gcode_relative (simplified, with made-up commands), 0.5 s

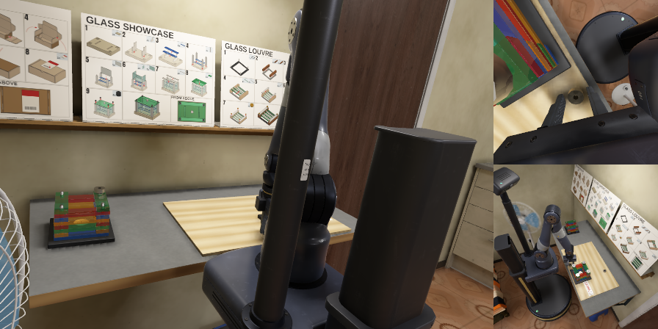R 272 -89 24, 1 0 -100, -96 27 -1, 43. Base. Camera -428 488 463, 80 -54 -26, -52 -84 14

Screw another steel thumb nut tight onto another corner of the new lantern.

G91 G1 X0.1 Y0.3 Z-0.5 A-0.1 B0.6 C0.0 S18.0
